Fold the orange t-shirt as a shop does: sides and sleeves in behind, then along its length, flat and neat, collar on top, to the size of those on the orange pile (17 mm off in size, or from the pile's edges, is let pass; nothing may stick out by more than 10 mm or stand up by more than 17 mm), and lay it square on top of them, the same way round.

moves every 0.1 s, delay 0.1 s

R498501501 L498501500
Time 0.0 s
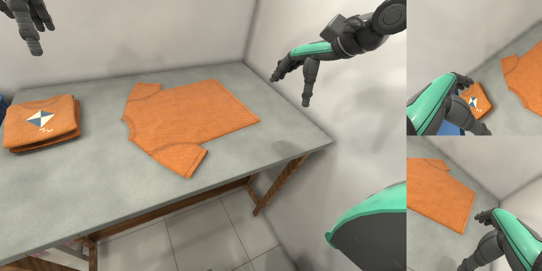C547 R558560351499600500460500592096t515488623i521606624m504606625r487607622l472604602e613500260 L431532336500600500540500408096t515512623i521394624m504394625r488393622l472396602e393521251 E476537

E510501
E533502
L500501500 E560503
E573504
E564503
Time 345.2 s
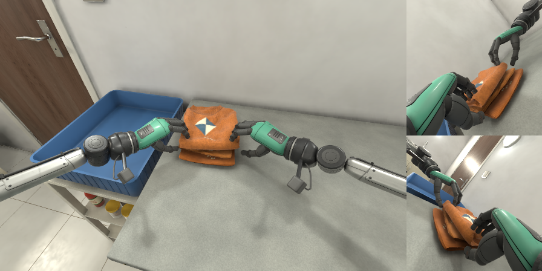C544 R525597342451577542442436550035t515522624i521572625m504571625r487571622l472573609e618559246 L482599347554575538438566457036t515479624i521429626m504427625r487429622l472427610e385563256 E502532

R498503500t500501500i500499500m500499500r500499500l500499500 L502505500t500495499i500503499r500503500l500503500
R498503500t500506499i500496500m500496500r500496500l500496500 L501504500t500501500i500498500m500501500r500498500l500498500
R498502500t499494501i500502500m500500501r500502500l500502500 L501503500t500501500
R498501500t500496501i500501500 L501503499r500498500
Rm500501500 L501502499
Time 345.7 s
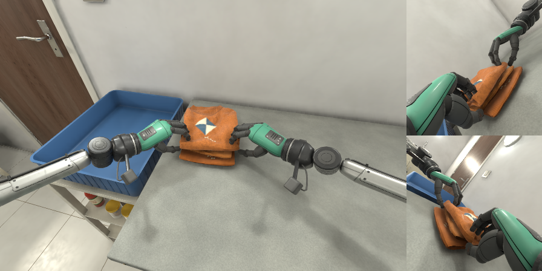C544 R524598342451577542442436550027t515527624i521568625m504569626r487568622l472570609e617560247 L483600347554575538438566457031t515475624i521430625m504430625r487430622l472428610e387565256 E502532

R499500499r500502500
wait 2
Lt500501501
Li500500501
hold
R499501499t500506500i500496500m500495500r500495500l501495500 L500502499t500495500i500505500m500505500r500505500l500505500
L501504499t500494500i500507500
R498502499i500496500m500495500r500495500l500495500 L502506500m500505500r500505500l500505500
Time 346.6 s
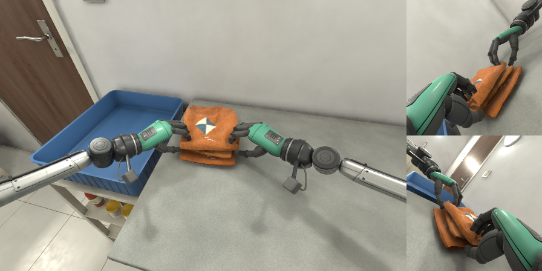C544 R524599343451577542442436550026t515526625i521567625m504567625r487568622l472570609e617560247 L483601348554575538438566457027t515474625i521432626m504432625r487432622l472430610e387566256 E502532

R497502500t500503499i500499500m500499499r500494500l500495500 L502505501t500496499i500504499m500501500r500506500l500506500
R497503501t500509497i500496499m500497499r500494500l500495500 L502504501t501488497i500508498m500503499r500506500l500506500
R497502501t501517495i500492498m500496498e494505509 L503504501t501483495i499510497m500505498r500505500l501505500
Rt502519493i500490497m501495498e494504509 Lt501487497
R498501499t502514495 L502503500t501493498i500506498m500503499r500502500
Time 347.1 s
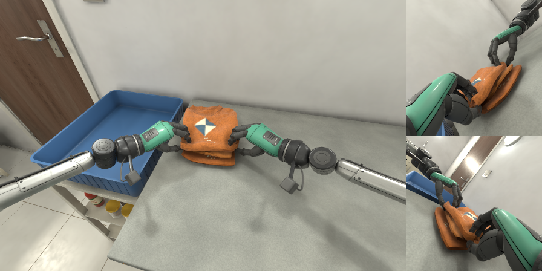C544 R522600343451577542442436550007t516540622i521561624m504562624r487560622l473562609e616560249 L484602348554575538438566457012t515463623i521437625m504436625r487440622l472439610e388567257 E502532

Rt501506498i500495499m500497500r500499500l500499500 Lt501497499i500505499m500502500r500502500l500501500
Rt500501500i500497500m500498500 Lt501499499i500504499r500502500
R499500499t500499501i500499500r500499500l500498500 Lt501500500m500501500
Rt500498501m500499500r500498500l500498500 Lt500501500i500503499
Rt499497501i499500500
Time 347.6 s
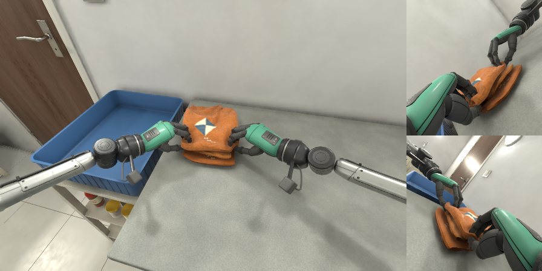C544 R522600343451577542442436550006t516539622i521561624m504561624r487558622l472560609e616560249 L484602349554575538438566457015t515467624i521437625m504437625r487441622l473440610e388567257 E502532

Rt499497501i500501500 Li500502500
Rt499497501 Lt500500501
Rt500497501
Ri500501501m500500501
Lt500499500r500502499l500501500
Rt500499500
Rr500499500l500499500
Ll500501500
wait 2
L501502500
R499499500 L501500500
R499497500 L501499499
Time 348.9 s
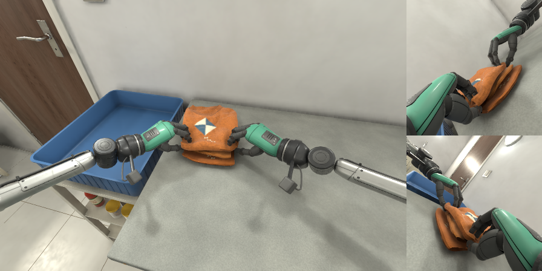C544 R522600343451577542442436550012t515534624i521562625m504561625r487557622l472559609e616560249 L484602349554575538438566457015t515467624i521437626m504437625r487442621l472441610e388566258 E502532

R499497500t500499501 L500498499
R499497499 L500498499
R499498499 L501498499
Rt500501500i500499500l500499500
Rm500499500r500499500 L500500499
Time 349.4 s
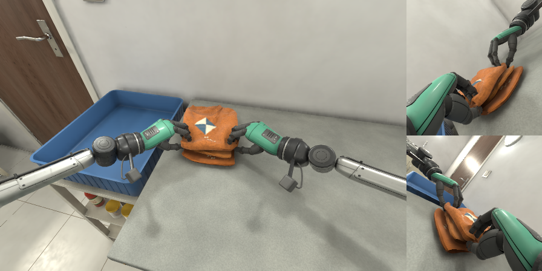C544 R522598344451577542442436550014t515533624i521562625m504561625r487557622l472559609e617558250 L484600349554575538438566457016t515468625i521437626m504437625r487443621l472441610e388565258 E502532

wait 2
Rt500501500
hold
Lt500499500m500500501l500499500
Ri500499500m500499500r500499500l500499500 L501499499t500503500i500498500m500497501r500495501l500494500
L500498498t500507500i500493500m500494501r500489500l500489500
Rt500501500 L499498498t501508500i500492500m500493500r500487500l501491500
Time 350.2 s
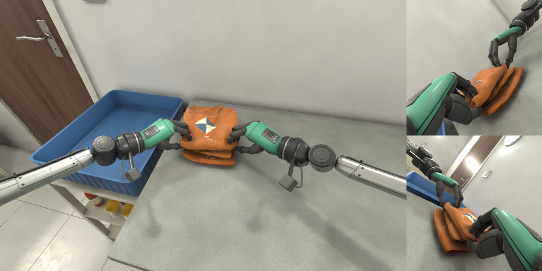C544 R522598344451577542442436550011t515534624i521561625m504560625r487555622l472557609e617558250 L484600348554575538438566457022t514471625i521435626m504434626r487438622l472436610e387564258 E502532

L498499498t501507500i500493500l500491500
Ri500499500 L497498497t501505499
Rm500499500l500499500 L496498497t500502500i500499500
Rt500501500r500499500 L496498497t500500499
L497498497t500499500
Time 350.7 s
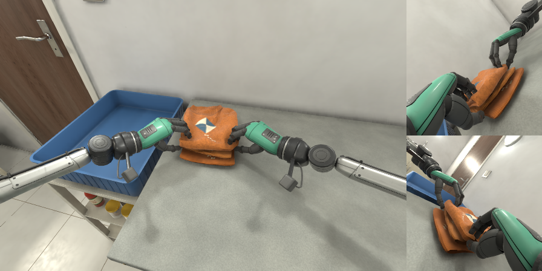C544 R522598344451577542442436550010t515535625i521560625m504559626r487555622l472556609e616558250 L483599348554575538438566457035t515478624i521428626m504429625r487429622l472427610e386564257 E502532

Ri500499500 L497499497
Rt500501500
Rm500499500
Rt500502500r500499500l500499500
Ri500499500 L500500499
Rm500498500
Rt500506498i500496499m500497499r500499500l501499500 L500501499t500495500i500506500m500505500r501505500l500504499
Rt501514495i500492497m500495498 L502503500499500501500
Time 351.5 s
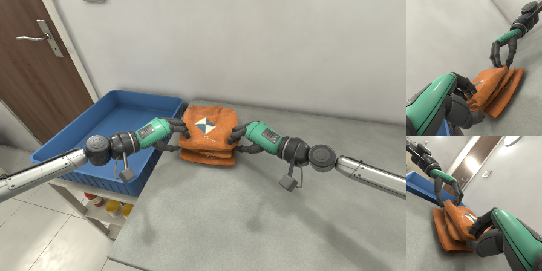C544 R522598344451577542442436550006t515537625i521559626m504558626r487553622l472555609e616558250 L482599347554575538438566457032t516477624i521430626m504430626r487430622l472428610e386564256 E502532

Rt502521492i499488496m500493497r500499500 L503505500499500502500i500506500m500505500r500505500l500505500e507496514
Rt502521491i499488496l500499500 L505504501499500502500t499496500i500507500m500506500r500505500l500505500e507495515
L505503502499500502500t499496500i500506500m500506500r500505500l500505500e508497515
R499500498m501493497 L505503502499500502500t500496500i500507500m500506500r500505500l500505500e509498515
L505502501498500502500t500496500i500507500m500506500r500505500l500505500e508497514
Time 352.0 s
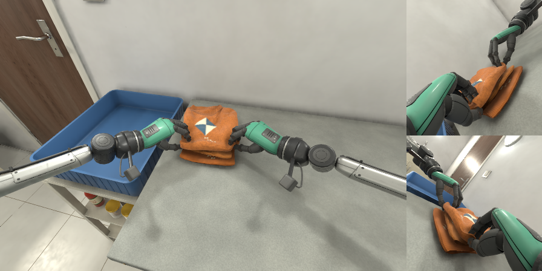C544 R522598344451577542442436550001t515541623i521557625m504557626r487552622l473554609e617558250 L484600348551578536436563455017t515470624i521439626m504439626r488438622l472436609e387560260 E502532

Rr500499500 L505501501498500503500t500495500i500508499m500506500r500505500l501505500
L503499500t500494500i500509499m500506500r500505500l501505500
L501497500t500493499i500509498m500507499r500505500l500505500
L501498499t501492499i500508498m500507499r500505500l500505500
Lt501497499i500504499m500507499r500505500l500505500
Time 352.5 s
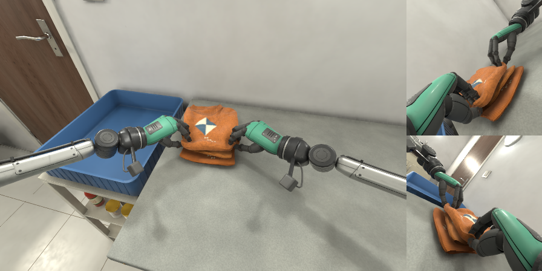C544 R522598344451577542442436550001t515541623i521557625m504557626r487551622l473553609e617558250 L485599349549580535435560454008t514469625i522446626m504446626r488446622l472444609e387555263 E502532

L501500498m500507499r500505500l500505500
Lt501490498i499505498m500503498r500506500l500506500
Lt502481495i499510497m501505497
L500501499t503472491i498514495m501506496
Lt503472490i498516494m501508496
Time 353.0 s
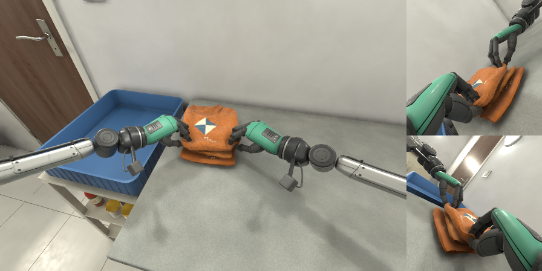C544 R522598344451577542442436550001t515541623i521557625m504557626r487551622l473553609e617558250 L485599349549580535435560454004t515466625i522447627m504448626r488453622l472451609e387555263 E502532

Li498516493m501509495
hold
Lt503474489i498517493
hold
hold
Lt504475490
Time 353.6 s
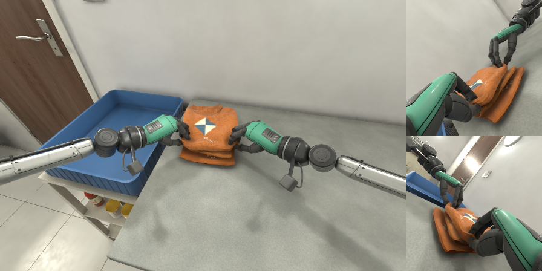C544 R522598344451577542442436550001t515541623i521557625m504557626r487551622l473553609e617558250 L485599349549580535435560454002t513464625i516447626m505447626r488453622l472451609e387555263 E502532

hold
L500503498
R499499498 L500505498
L500506498
R499499497 L500507498
R499499496 L500506497
R499499496 L499505497
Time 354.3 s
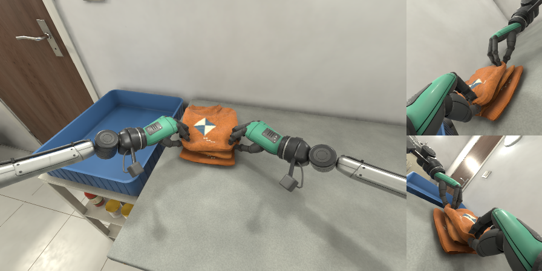C544 R522598343451577542442436550001t515541623i521557625m504557626r487551622l473553609e617557250 L485600349549580535435560454002t513464625i516446626m505447626r488453622l472451609e387557263 E502532

R499499496 L499504496
R498499495 L499505495
R498499494 L499505494
R498500494t502520492 L498504493
R498500494 L499504493
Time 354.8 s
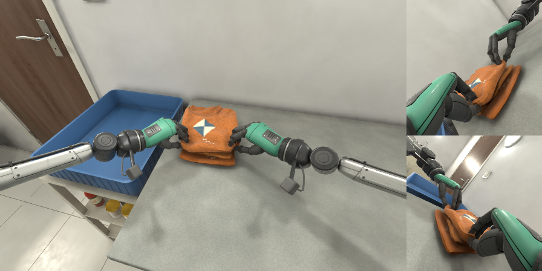C544 R522597341451577542442436550001t515541623i521557625m504557626r487551622l473553609e618555249 L484601347549580535435561454002t513464625i516446626m505447626r488453622l472451609e386557261 E502532

R498500494 L499505493
R498499495t502520491i499488495m500492497l500499500 L499505493
R498500496i499487495 L499504494
hold
R499500498
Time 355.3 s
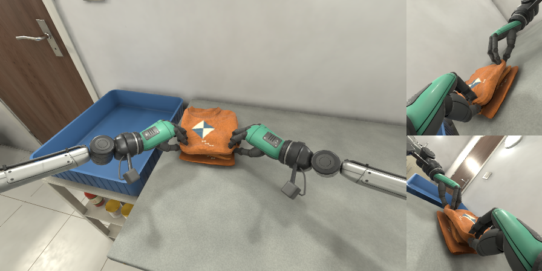C544 R521597339451577542442436550001t515541624i520557625m504557626r487551622l472553609e618554249 L484601345549579535435561455002t513464625i516446626m505447626r488453622l472451609e385556260 E502532

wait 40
R499500497 L500504497
hold
R498500496 L500504496
R498501495
R498501494 L500503496
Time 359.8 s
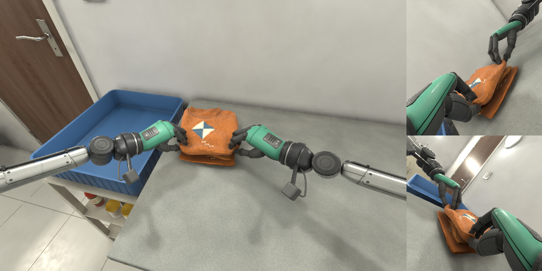C544 R521597338451577542442436550001t515541624i520557625m504557626r487551622l472553609e619554248 L483601345550579535435561455002t513464625i516446626m505447626r488453622l472451609e385556259 E502532

R498501495
R498500496
R499500496 L501503497
hold
hold
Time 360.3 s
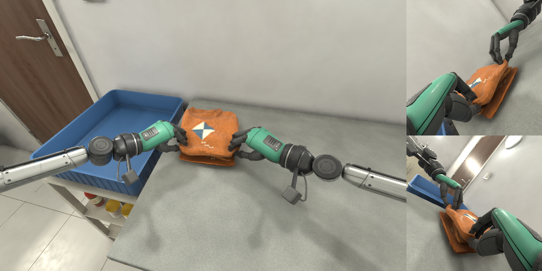C544 R521598336451577542442436550001t515541624i520557625m504557626r487551622l472553609e619553248 L484600344550580535435561454002t513464625i516446626m505447626r488453622l472451609e384556259 E502532

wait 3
R498500498
hold
hold
R498500499
hold
Ri500488495 L500503498i503517494m500509496r500499500l500499500
R499499499t501509496i500496498m501500498r500507501l499507501 L498500499t503486495i504508497m499501498r499491501l497492502
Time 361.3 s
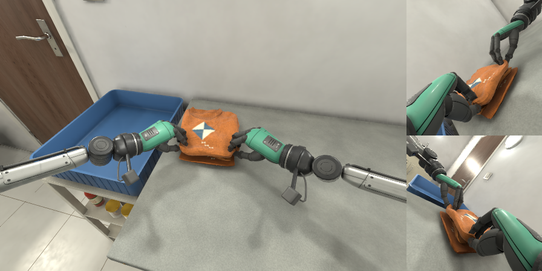C544 R521598336451577542442436550001t515541624i520557625m504557626r487551622l472553609e619553248 L484600344549580535435561454002t513464625i517446626m505447626r488453622l472451609e384556259 E502532

R500499500t500489500i500511500m500513500r500515501l498517502 L496498500t502507499i503489500m499487499r499479502l497480502
R501498499t500474501i500521500m500516499r500526501l500526500 L496498499t501521500i502475500m500475500r499470501l500472501
Rt500471501i500522500m500521500r500520499l501521499 L497498498t501524500i500475499m501478499r501477499l503475498
R500497497t500480501i500514500 L498498497t500519500i500477497m501481499r502488498l503486498
R500497497t500493500i500505500m500507500r500507499l501506499 L498498497t500507500i500491498m500493499r501493499l502493498
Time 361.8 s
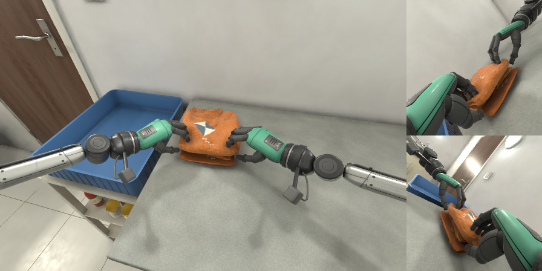C544 R522597337451577542442436550046t515517624i521579625m504576625r487576622l472579610e620553247 L482599344549580534435560454045t515484625i521423626m504424625r487424622l472421610e383555258 E502532

R501497497 L498498497i500499499r500496500
R501497497i500499500 L499498497i500503501m500501500
R501498497 L499498497
R500498496 L498498497
R500498496 L498498497
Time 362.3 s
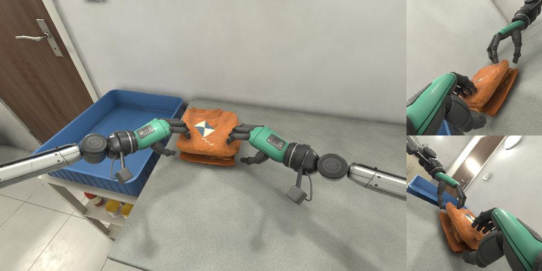C544 R523596336451577542442436550052t515513624i521580625m504580625r487581622l473583609e620552246 L481598343549580534435560454053t515487625i521420626m504419625r488419622l473417609e382554257 E502532

R500497497 L498498497
R501498497 L498498497
R501498497 L498498497
R501497497 L498497497
R500496497 L498495497
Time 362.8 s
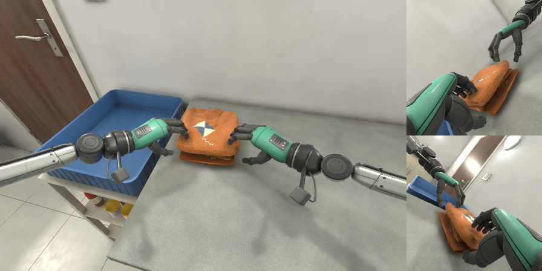C544 R524595335451577542442436550052t515513624i521580625m504580625r487581622l473583609e621552244 L480597342549580534435560454053t515487625i521420626m504419625r488419622l473417609e382553256 E502532

R500496497 L498494498
R500496497 L498495498
R500497497 L499497498
L500498498
R499499498 L500499498
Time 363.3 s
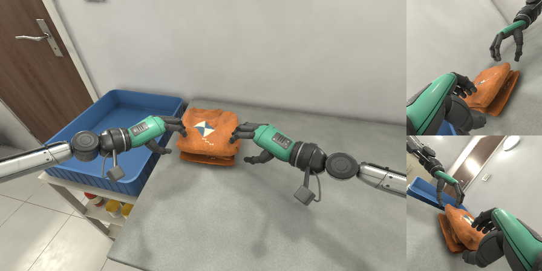C544 R524593334451577542442436550052t515513624i521580625m504580625r487581622l473583609e622550244 L479594342549580534435560454053t515487625i521420626m504419625r488419622l473417609e381551255 E502532

hold
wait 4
R498500498
R497499498
R497499498e496514503
Re494520501
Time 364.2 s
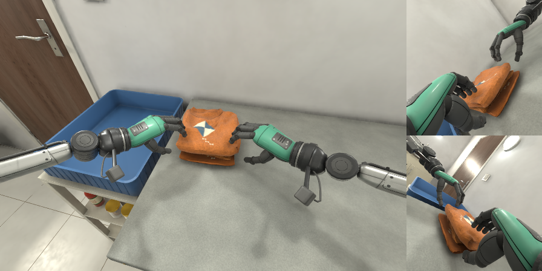C544 R524593334451577542442436550052t515513624i521580625m504580625r487581622l473583609e622550244 L479594342549580534435560454053t515487625i521420626m504419625r488419622l473417609e381551255 E502532

R499500498 L501499499
R497496499499501499500e494514505 L501495501499500502500
R497491502498502498500 L501491503499500503500
R500489505497503496500 L500486505499499503500
R501487507497504495500 L501485505498499504500e507474519
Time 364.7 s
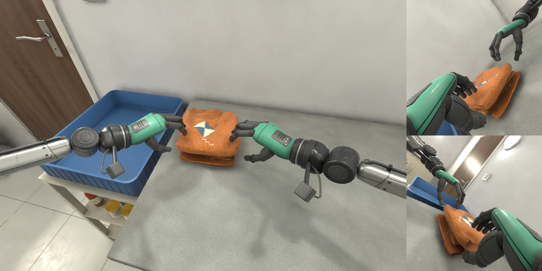C544 R525591335454579540441438553052t515513624i521580625m504580625r487581622l473583609e621556242 L479592343547582533433558453053t515487625i521420626m504419625r488419622l473417609e381546258 E502532

R501485508497504495500 L502483506497499505500
R502485510496504495500 L502482508496499506500
R502485512494504495500 L501483510495498506500
R501487512493504495500 L500485511495498507500
R502488514492504495500 L500486512495498507500
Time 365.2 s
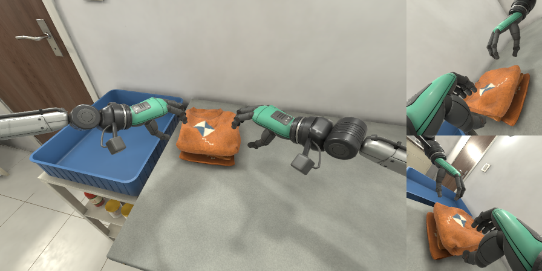C544 R526583342464586536440449562052t515513624i521580625m504580625r487581622l473583609e618556248 L478584348539588528430548447053t515487625i521420626m504419625r488419622l473417609e385527265 E502532

R502489515492504495500 L501486513494497507500
R502490516492504495500 L501487514493497507500
R502490516491505495500 L501488514493497506500
R503490517490505495500 L500490514492496506500
R502491517490505495500 L500489515492496506500
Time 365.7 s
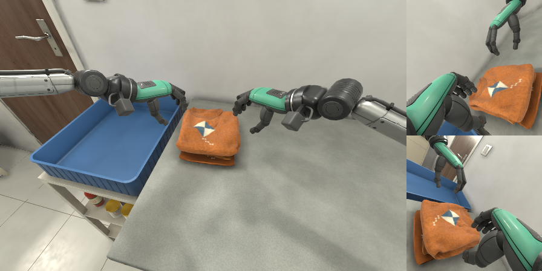C544 R528578350475594523441466573052t515513624i521580625m504580625r487581622l473583609e612554260 L478578356527595518428532439053t515487625i521420626m504419625r488419622l473417609e393516272 E502532

R502492517491505495500 L500490515492496506500
R502493517491504495500 L501492515492496506500e527496521
R503494517490504496500 L500493515492496505500e528496520
R502495516490504497500 L500494515491496505500
R502497515491504497500 L500496514492496505500
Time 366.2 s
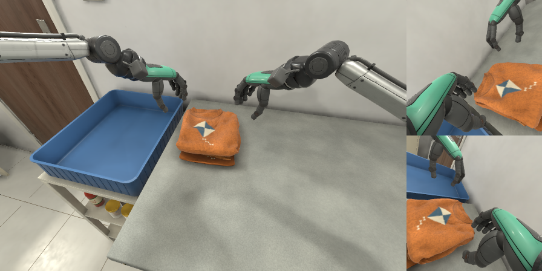C544 R530574360484599506445486582052t515513624i521580625m504580625r487581622l473583609e602550272 L477574365516599503430514430053t515487625i521420626m504419625r488419622l473417609e404512279 E502532

R502498514492504497500 L500497512493496504500
R502498513493504497500 L499498511493496504500
R501499511493503498500 L499499510494496503500
R501500508494502498500 L500499507495497502500
R501500505496502499500 L500500505496498502500
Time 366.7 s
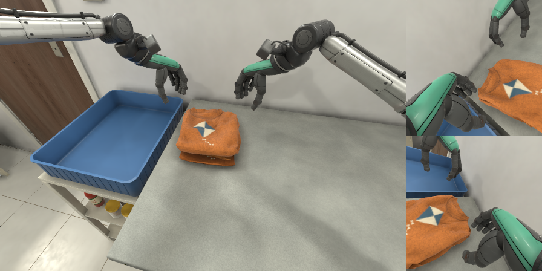C544 R531573367489599492450502587052t515513624i521580625m504580625r487581622l473583609e593546280 L477573372509599491435499424053t515487625i521420626m504419625r488419622l473417609e414512285 E502532

R500499502
hold
R500500498
hold
hold
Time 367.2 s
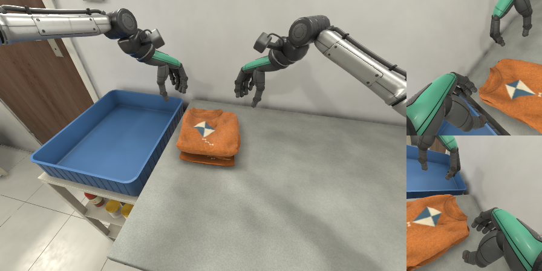C544 R531573369490599490451504587052t515513624i521580625m504580625r487581622l473583609e592546281 L477573374508599488435496424053t515487625i521420626m504419625r488419622l473417609e416513286 E502532

hold
R501501498
hold
hold
R500500496502499500500t500499500i500501500m500501500r500501500l500501500 L500500498502501499500t500501500i500498500m500499501r500499500l500499500
R500501495504497500500t500493500i500507500m500507500r500506500l500507500 L499501498504503498500t500507500i500493500m500493501r500493500l500493500
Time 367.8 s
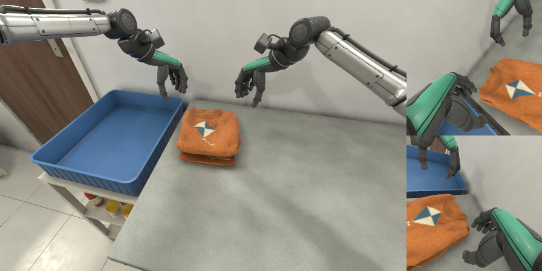C544 R531573368490599491451503587052t515513624i521580625m504580625r487581622l472583609e593546280 L477573374508599489435497424053t515487625i521419626m504419625r488419622l473417609e415513286 E502532

R500502494506496501500t500491500i500509500m500509500r500509500l500508499 L499502498506505498500t500509500i500491500m500491500r500491500l500494500
R499503493507495502500 L500503498507506497500
R499504492508494503500l500502499 L500505498508506496500l500499500
R499505491509494503500 L500506498508507495500
R499507491510493503500i500501500 L500507499508508494500l500498499
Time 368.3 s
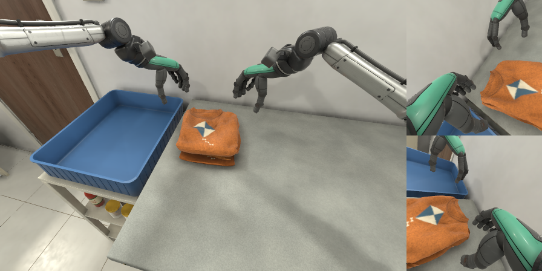C544 R530575366487599503443490581070t515504625i521589625m504589625r487590622l473588610e599550275 L477575375514599500427511432071t515496625i521411626m504410625r488410622l472410609e410517284 E502532

R499508491510493504500 L501508499509508494500
R499509490510493505500 L501509499509508494500
R499510489509493505500 L502510499509509494500l500500501
R499511490509493505500 L502512500508509493500l500501501
R498512490509492505500 L501513500508508493500l500500501
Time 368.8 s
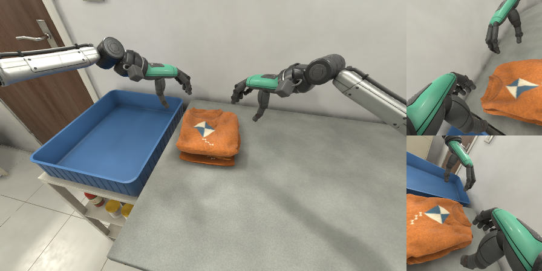C544 R529579362477596519434471570070t515504624i521590625m504589625r487590622l473588610e605557267 L479579376527595513420530448071t515496625i521411626m504410625r488410622l472409609e405529284 E502532

R498512490510493505500 L502513500508508493500
R498512490509493505500 L503512500507508493500
R498513490508493506500 L503513500506508493500e516535507
R497514491507494507500 L504515500505507493500e520536507
R496516492505495507500 L504517499504507493500e524533508
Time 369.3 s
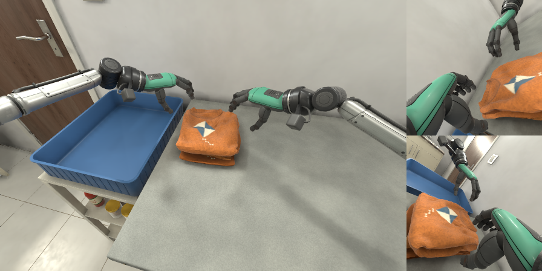C544 R528586358464588530431453555070t515504624i521590625m504589625r487590622l473588610e608564259 L481586378542589519419546464071t515496625i521411626m504410625r488410622l473410609e406545284 E502532

R496515493504495506500 L504515499503507493500e528528509
R495515493504495506500 L505514499502506494500e530524510
R495512494504495506500 L505513499501505495500e531518511
R496511495502496504500 L504510498501504496500e530513511
R497509496502498503500 L503508498501503496500e530510509
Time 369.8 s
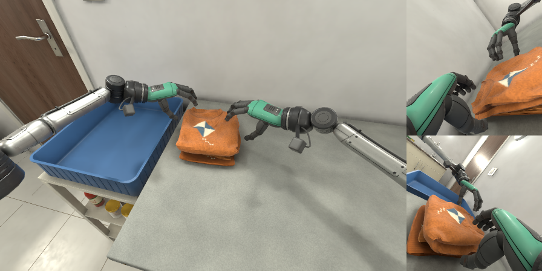C544 R525592355452582532432443546070t515504624i521590625m504589625r487590622l473588610e606571255 L483592379553583517421556475071t515496625i521411626m504410625r488410622l473410609e414555285 E502532

R498505497501499502500 L501505497500502498500e525505508
hold
hold
hold
L500499496
hold
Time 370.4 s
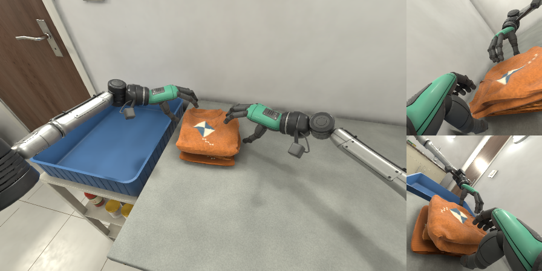C544 R524594355451581532432441544070t515504624i521590625m504589625r487590622l473588610e606573255 L484593379555582516421557476071t515496625i521411626m504410625r488410622l473410609e416557286 E502532

R500499498 L501499496
R499498498 L501497496
R498497498 L502496496
R497496498 L503495496e517502506
R496496499 L504495496e517503506
R495497499 L505496496
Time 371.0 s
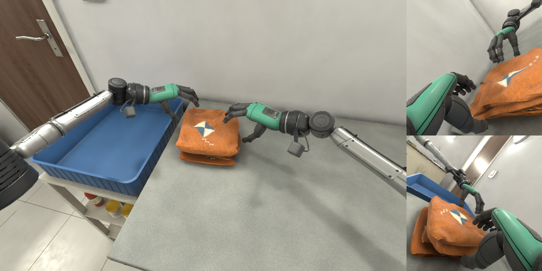C544 R523592355451581532432441544070t515504624i521590625m504589625r487590622l473588610e606572255 L485592379555582516421557476071t515496625i521411626m504410625r488410622l473410609e417558286 E502532

R494498499 L506497496
R493499500e491500511 L506499496
R493501500 L506500496
R492502500 L507501497
R491502500 L507502496
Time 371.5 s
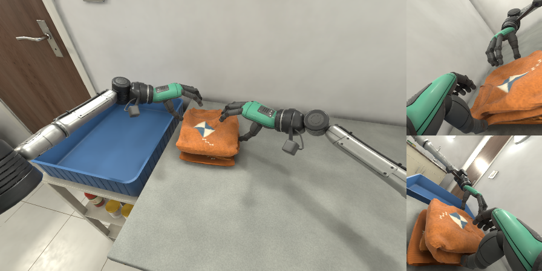C544 R520592356451581532432441544070t515504624i521590625m504589625r487590622l473588610e605572258 L488591379555582516421557476071t515496625i521411626m504410625r488410622l473410609e418558286 E502532

R491502500 L507502496
R492502500 L506501496
R492502500 L506501496
R492502500 L506501496
R492502500 L506501496
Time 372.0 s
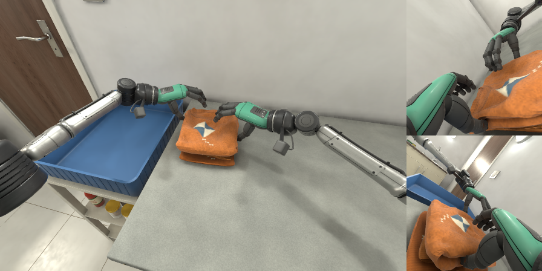C544 R515593357451581532432441544070t515504624i521590625m504589625r487590622l473588610e602572260 L492592378555582516421557476071t515496625i521411626m504410625r488410622l473410609e419559287 E502532

R493501500 L506500496
R493500499 L505500497
R494500499 L504500497
R495501499 L503500497
R496501499 L503500496
